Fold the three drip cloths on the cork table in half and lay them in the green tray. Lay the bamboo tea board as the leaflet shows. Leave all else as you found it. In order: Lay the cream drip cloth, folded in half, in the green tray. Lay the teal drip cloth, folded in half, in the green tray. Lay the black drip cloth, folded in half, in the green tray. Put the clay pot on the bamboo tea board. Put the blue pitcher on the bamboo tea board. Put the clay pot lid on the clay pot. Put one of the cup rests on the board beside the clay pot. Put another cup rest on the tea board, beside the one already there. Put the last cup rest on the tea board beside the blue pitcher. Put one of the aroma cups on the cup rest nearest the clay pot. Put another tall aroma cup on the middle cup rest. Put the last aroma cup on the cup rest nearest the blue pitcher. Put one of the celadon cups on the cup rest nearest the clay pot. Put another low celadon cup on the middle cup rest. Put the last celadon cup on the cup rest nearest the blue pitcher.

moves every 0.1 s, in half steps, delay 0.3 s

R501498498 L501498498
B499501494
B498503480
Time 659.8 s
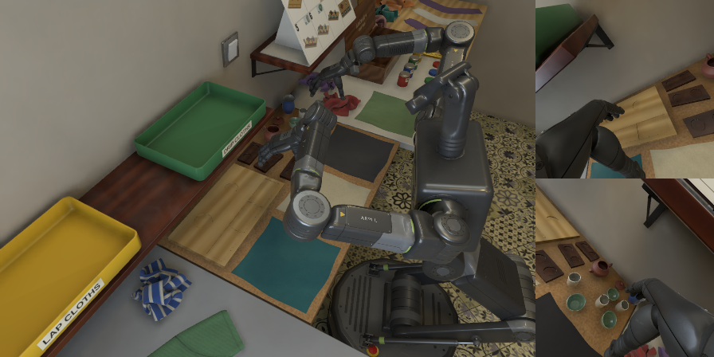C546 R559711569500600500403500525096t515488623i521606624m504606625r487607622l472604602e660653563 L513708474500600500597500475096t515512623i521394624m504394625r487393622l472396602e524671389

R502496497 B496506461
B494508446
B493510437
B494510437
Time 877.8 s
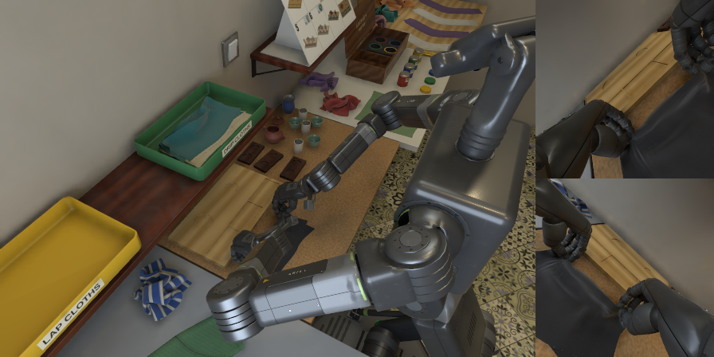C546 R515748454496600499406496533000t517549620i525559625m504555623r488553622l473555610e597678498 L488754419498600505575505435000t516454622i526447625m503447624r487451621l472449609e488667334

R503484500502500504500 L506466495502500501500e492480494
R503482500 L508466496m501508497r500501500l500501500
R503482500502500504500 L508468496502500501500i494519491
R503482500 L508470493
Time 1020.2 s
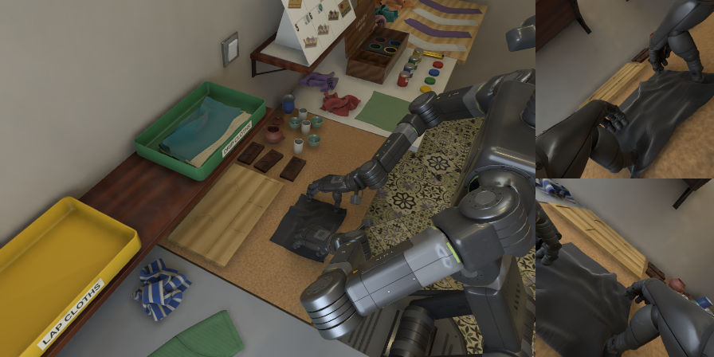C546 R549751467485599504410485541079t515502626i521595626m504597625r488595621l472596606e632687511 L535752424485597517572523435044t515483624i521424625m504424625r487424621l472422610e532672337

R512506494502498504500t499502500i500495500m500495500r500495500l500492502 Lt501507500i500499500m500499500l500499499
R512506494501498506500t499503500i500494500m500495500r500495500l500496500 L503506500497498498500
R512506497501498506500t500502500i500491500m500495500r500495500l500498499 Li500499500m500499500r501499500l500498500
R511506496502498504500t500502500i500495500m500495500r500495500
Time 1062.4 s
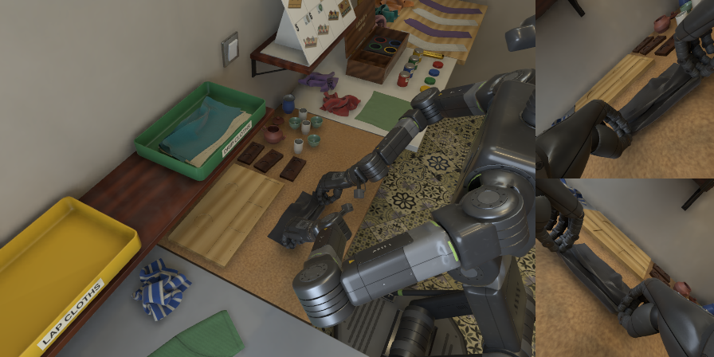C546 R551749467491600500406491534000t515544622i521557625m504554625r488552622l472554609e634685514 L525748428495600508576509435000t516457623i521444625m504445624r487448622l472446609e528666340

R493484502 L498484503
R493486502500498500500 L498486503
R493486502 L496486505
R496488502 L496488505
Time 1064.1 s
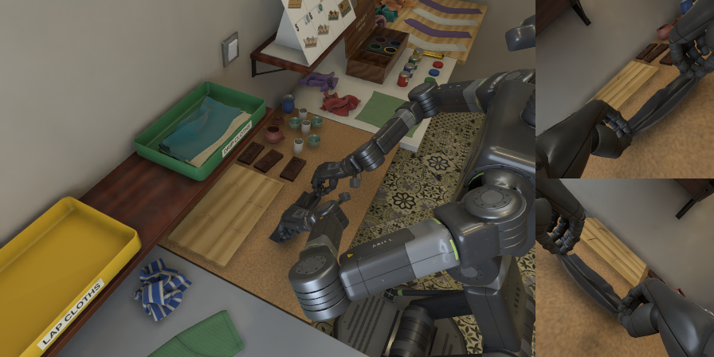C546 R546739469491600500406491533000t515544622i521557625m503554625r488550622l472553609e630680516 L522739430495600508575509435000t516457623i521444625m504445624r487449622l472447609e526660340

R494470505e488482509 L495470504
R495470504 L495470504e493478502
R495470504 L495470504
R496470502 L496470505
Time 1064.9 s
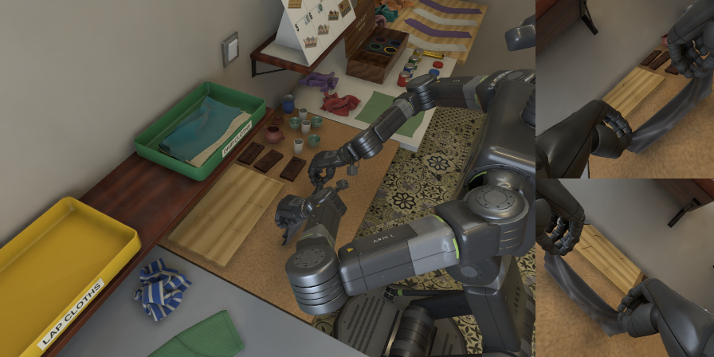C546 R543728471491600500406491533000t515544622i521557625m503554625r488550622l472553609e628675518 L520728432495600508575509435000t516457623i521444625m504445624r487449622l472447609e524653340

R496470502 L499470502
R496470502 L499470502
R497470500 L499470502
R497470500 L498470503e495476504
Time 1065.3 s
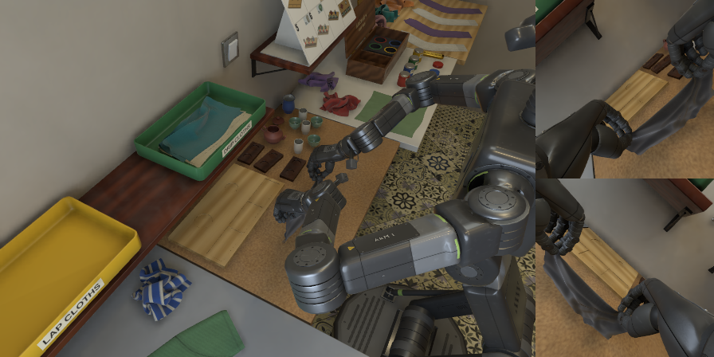C546 R542723472491600500406491533000t515544622i521557625m503554625r488550622l472553609e626673519 L519723433495600508575509435000t516457623i521444625m504445624r487449622l472447609e523650339

R497472500 L499472502e496478502
R499476502 L500476503
R499480502 L502482501
R500486500 L500486500
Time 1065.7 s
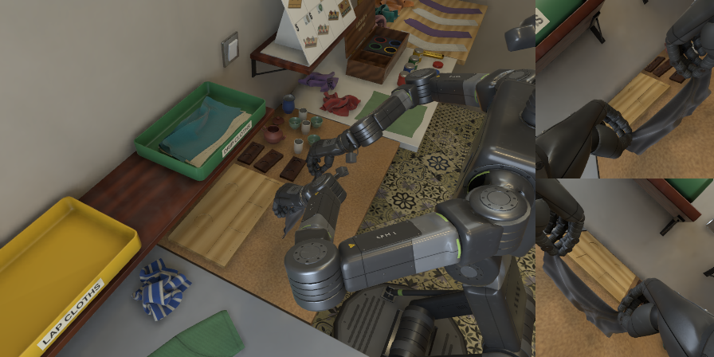C546 R541717472491600500406491533000t515544622i521557625m503554625r488550622l472553609e625670520 L518717433495600508575509435000t516457623i521444625m504445624r487449622l472447609e523647339

hold
hold
hold
hold
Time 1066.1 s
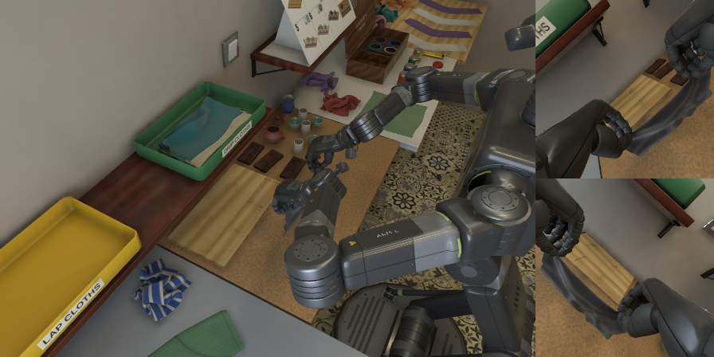C546 R540714472491600500406491533000t515544622i521557625m503554625r488550622l472553609e625669521 L518714433495600508575509435000t516457623i521444625m504445624r487449622l472447609e523645339

hold
hold
hold
hold
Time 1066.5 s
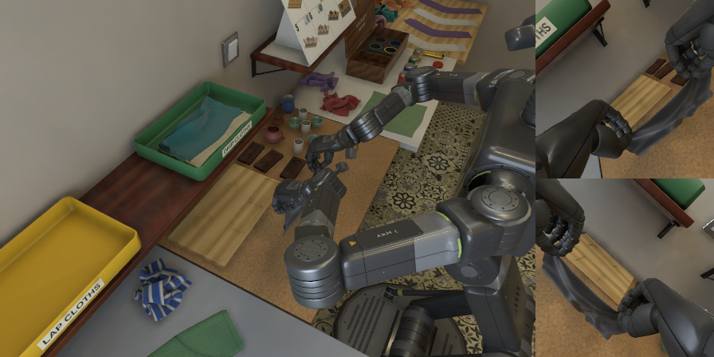C546 R540714472491600500406491533000t515544622i521557625m503554625r488550622l472553609e624669521 L518714433495600508575509435000t516457623i521444625m504445624r487449622l472447609e523645339

hold
R504488501 L504488501
R508476503 L508474503
R511458506500500503500e502478511 L511458506502500504500
R514448505502500504500e504474515 L514450505
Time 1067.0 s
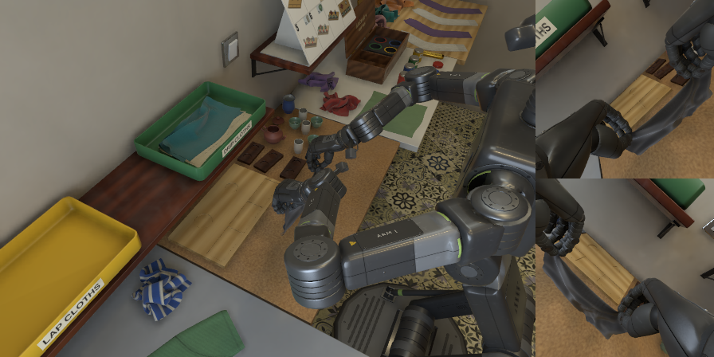C546 R540714472491600500406491533000t515544622i521557625m503554625r488550622l472553609e624669521 L518714433495600508575509435000t516457623i521444625m504445624r487449622l472447609e523645339

R515442506502500504500e504474515 L515444506502500504500
R515444506502500504500e505476514 L516444505503500502500
R516444505502500504500 L516444505505500504500
R516444505502500504500 L518444503
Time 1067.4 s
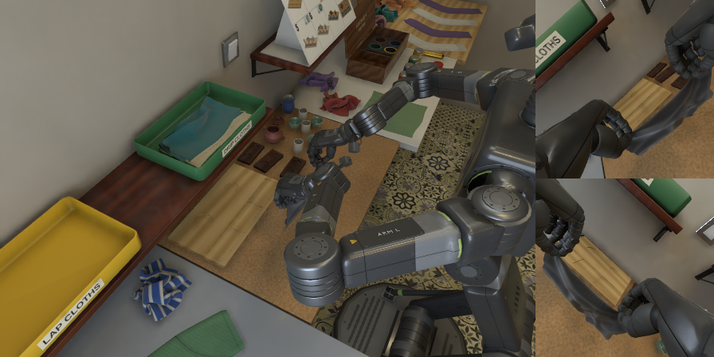C546 R542708473489599501406490533000t515544622i521557625m503554625r488550622l472553609e625665523 L519708434493599509575511435000t516457623i521444625m504445624r487449622l472447609e522642339

R519446504501500506500 L519444504502500504500
R522446504 L522444504502500504500e496468505
R525446504502500504500 L525446504504500505500
R526444502502500504500 L528446503
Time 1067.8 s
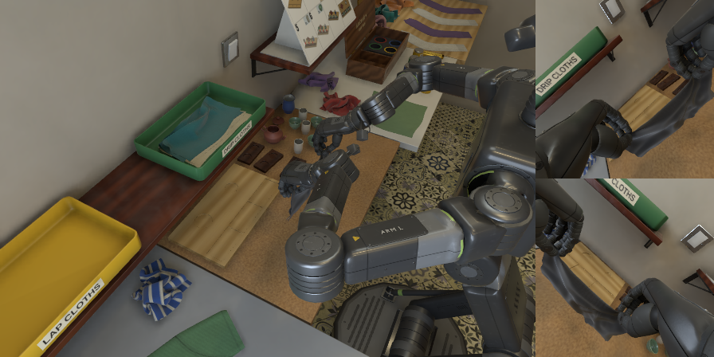C546 R545697474486599502406487533000t515544622i521557625m503554625r488550622l472553609e626661525 L522697435491599511575514435000t516457623i521444625m504445624r487449622l472447609e522638338

R526446502502500504500 L526446502503500502500
R523444502502500504500 L523444502503500502500
R519446502502500504500e503470510 L520446500502500504500
R514446498502500504500e498466509 L514446501502500504500
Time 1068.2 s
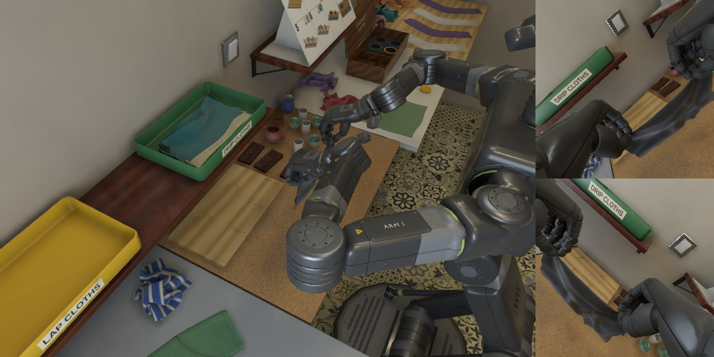C546 R549687475483599503407483533000t515544622i521557625m503554625r488550622l472553609e628657527 L526687436489598513575517436000t516457623i521444625m504445624r487449622l472447609e521633340

R508444499502500504500e494470505 L510444500502500504500
R504444498500500503500e492474504 L504444498503500502500
R501442498500500503500 L503442500503500502500
R501442498500500503500 L501442498
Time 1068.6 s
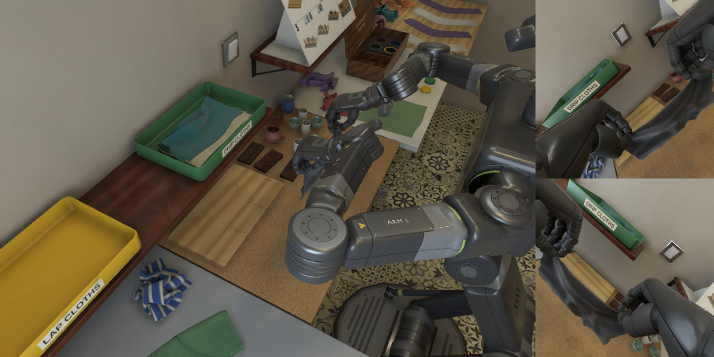C546 R552676475480598504408480532000t515544622i521557625m503554625r488550622l472553609e629651529 L530676436486598515574520436000t516457623i521444625m504445624r487449622l472447609e521628341

R501444498502500504500 L500444500500500503500e504468495
R500442500 L500442500502500504500e505468494
R499442502500500503500 L500442500e506468495
R499442502500500503500 L500442500503500502500e506472495
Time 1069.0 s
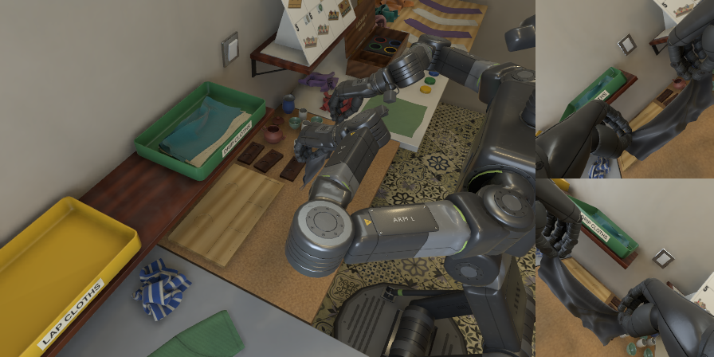C546 R552666475478598505408478532000t515544622i521557625m503554625r488550622l472553609e627646530 L530665437485597517574522436000t516457623i521444625m504445624r487449622l472447609e522622340

R499448502 L499448502
R497454500 L498454503
R499466502502500501500 L497466500502500501500
R499474502 L497474500
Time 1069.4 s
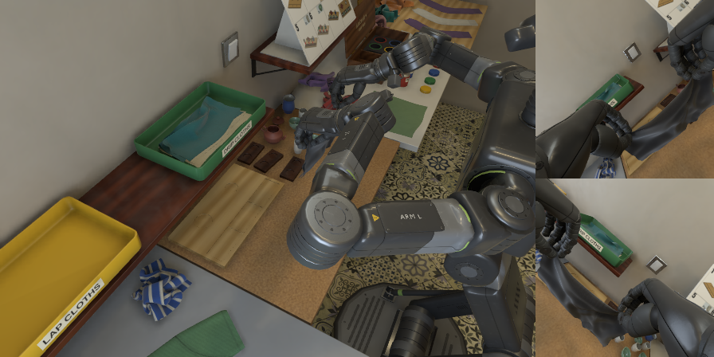C546 R552655476476597505408476532000t515544622i521557625m503554625r488550622l472553609e625640529 L529654437483597518573524437000t516457623i521444625m504445624r487449622l472447609e523616340

R500484500 L500484500
hold
hold
hold
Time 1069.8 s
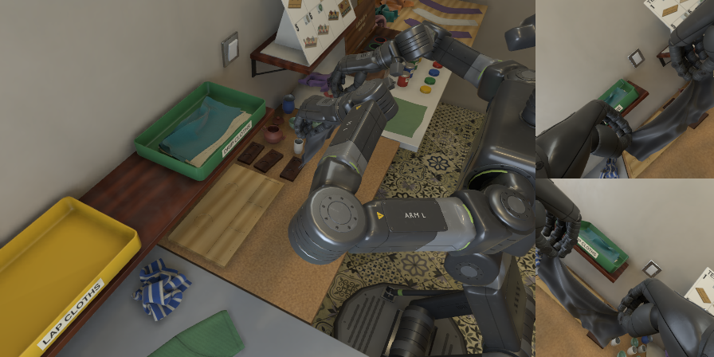C546 R551648476476597506409475532000t515544622i521557625m503554625r488550622l472553609e623636529 L528647437482597519573526437000t516457623i521444625m504445624r487449622l472447609e524613339

hold
B502503500
B507511500
B515524500
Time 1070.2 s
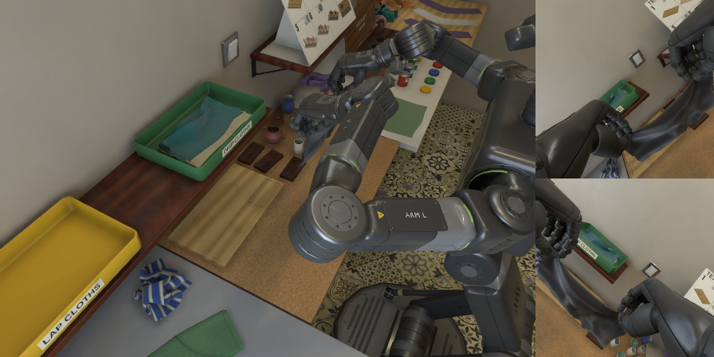C546 R551647476475597506409475532000t515544622i521557625m503554625r488550622l472553609e623636529 L528646438482597519573526437000t516457623i521444625m504445624r487449622l472447609e524613339

R494500495500500500500 B522536500
R486500489 B528546500
B532552501
B533553501
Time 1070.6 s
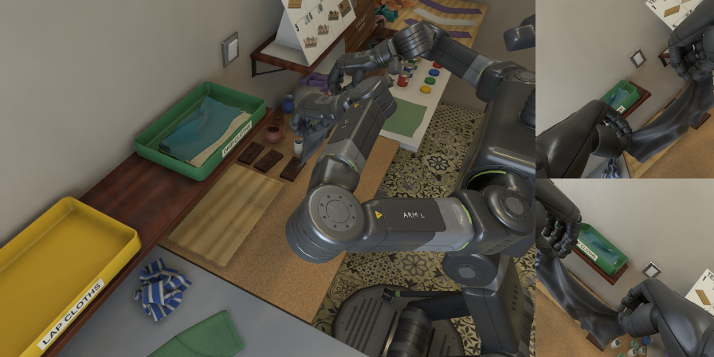C546 R548646475475597506409474532000t515544622i521557625m503554625r488550622l472553609e618636526 L526646436482596519573526437000t516457623i521444625m504445624r487449622l472447609e520613337

B530549500
B525541500
B519530500
R515496506 B511517500
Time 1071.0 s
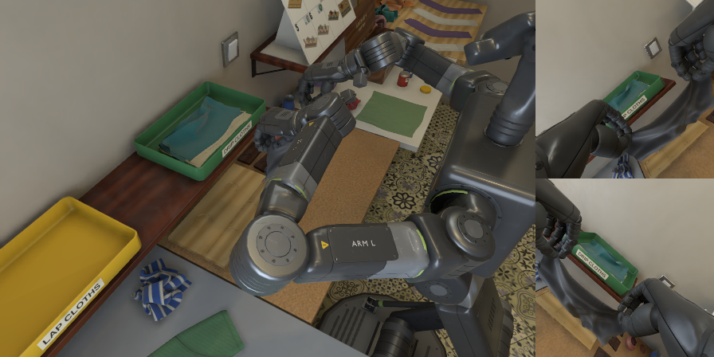C546 R525647462475597506409475532000t515544622i521557625m503554625r488550622l472553609e597636515 L503647423483597519574526437000t516457623i521444625m504445624r487449622l472447609e499613325

hold
L508496503499500502500
hold
L500500497
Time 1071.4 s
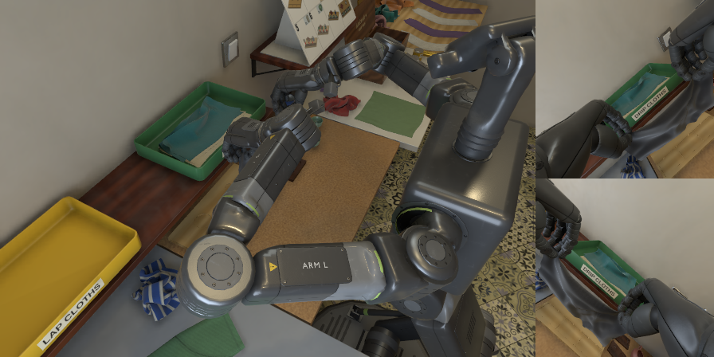C546 R511647455475597506409475532000t515544622i521557625m503554625r488550622l472553609e585636508 L489647416483597519573526437000t516457623i521444625m504445624r487449622l472447609e485613319

hold
hold
hold
hold
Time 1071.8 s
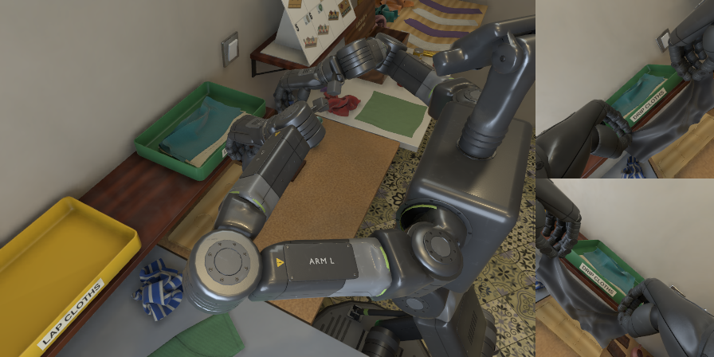C546 R513647456475597506409474532000t515544622i521557625m503554625r488550622l472553609e585636508 L491646417482597519573526437000t516457623i521444625m504445624r487449622l472447609e486613318

hold
hold
hold
R496492502 L496494502
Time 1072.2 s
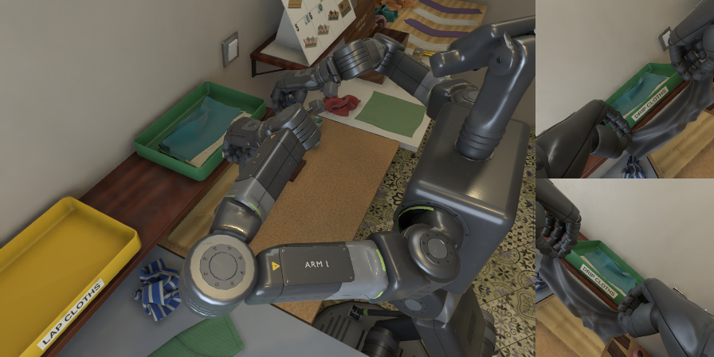C546 R512647455475597506409475532000t515544622i521557625m503554625r488550622l472553609e584636508 L489647416482597519573526437000t516457623i521444625m504445624r487449622l472447609e485613318

R492486504 L492488504
R490478507 L490478507498500499500
R488474509500500497500 L487472510
R486470512 L484468511498500499500
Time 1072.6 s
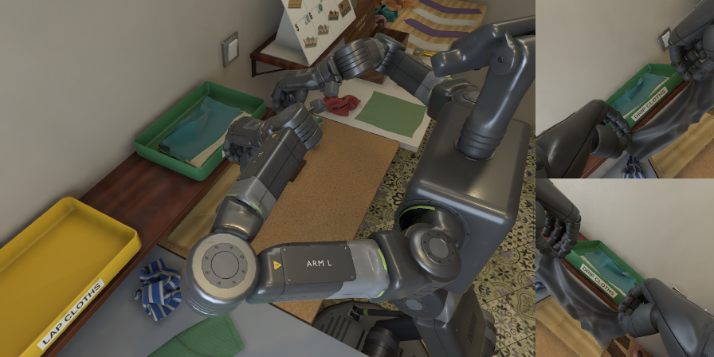C546 R512647455475597506409475532000t515544622i521557625m503554625r488550622l472553609e584636508 L489646416482597519573526437000t516457623i521444625m504445624r487449622l472447609e485613318

R484470511 L483468512
R484468511500500500500 L483470512498500499500
R484468511 L484470511
R487472510498500499500 L486472509498500499500
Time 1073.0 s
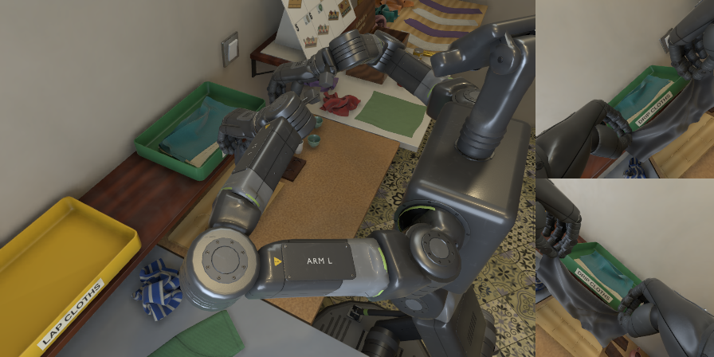C546 R509642457476597505408476532000t515544622i521557625m503554625r488550622l472553609e583633507 L486642418483597518573525437000t516457623i521444625m504445624r487449622l472447609e486611320

R488476509 L488476506
R492482507 L491482506
R495486504 L495486504
R499492502
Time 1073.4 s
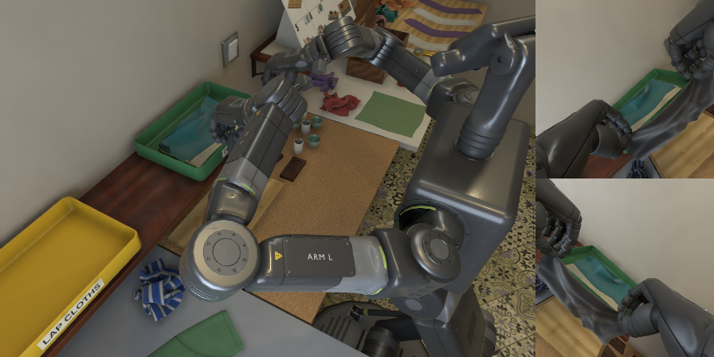C546 R506637460477597505408477532000t515544622i521557625m503554625r488550622l472553609e582631507 L483636421484597517574523436000t516457623i521444625m504445624r487449622l472447609e486609322

hold
hold
hold
hold
